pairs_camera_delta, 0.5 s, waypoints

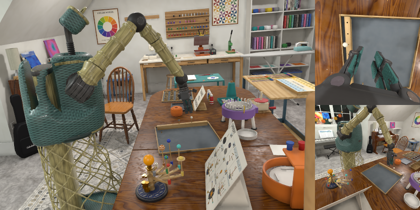R 222 34 1813, 25 93 27, -20 32 -93, 34. Base. Camera 1560, -8 -94 -32

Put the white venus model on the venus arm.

position x=+25 y=+0 z=+90 rotation rx=+0.2 ry=-0.6 rz=-1.8 | base forward=+0 left=+0 turn_left=+0.0
